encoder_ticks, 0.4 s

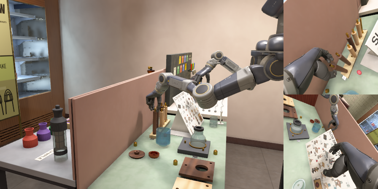R joints 79 60 -60 110 82 -90 -20, 419 -297 300, 0 0 -100, 76 65 0, 65, tips 15 7 124, 24 87 126, 6 87 125, -10 40 66, -21 39 60. L joints 4 65 -57 49 49 -58 2, 666 -19 183, 0 0 -100, -83 56 0, 36, tips 15 -22 125, 24 -72 126, 7 -72 126, -10 -40 66, -21 -39 59. Torso joints 587. Base. Camera 263 1254 559, 35 -91 -21, -93 -36 1
2948,2733,1361,3299,2981,1020,1816,65,15,7,124,24,87,126,6,87,125,-10,40,66,-21,39,60,2094,2788,1394,2610,2603,1385,2075,36,15,-22,125,24,-72,126,7,-72,126,-10,-40,66,-21,-39,59,587,0,0,2048

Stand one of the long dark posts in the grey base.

2948,2733,1361,3299,2981,1020,1816,65,15,8,124,24,87,126,6,87,125,-10,40,65,-22,39,59,2088,2765,1394,2589,2595,1417,2062,22,16,-27,124,23,-67,125,7,-67,124,-10,-40,65,-21,-39,58,587,0,0,2048
